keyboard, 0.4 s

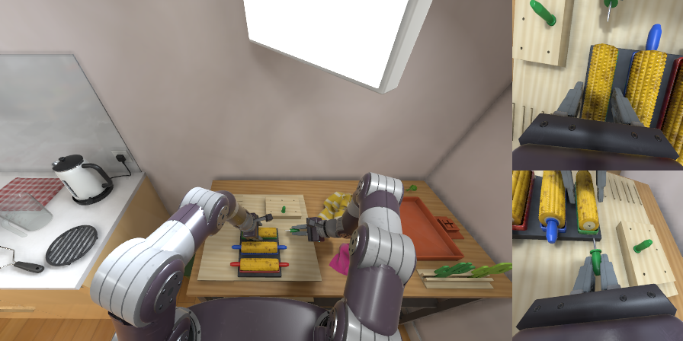R 177 787 429, -70 65 30, 0 -42 91, 16. L 11 789 425, 33 91 24, -1 25 -97, 53. Base. Camera 856, 0 69 72, 100 0 0

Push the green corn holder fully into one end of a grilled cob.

R> s1 j1 x16
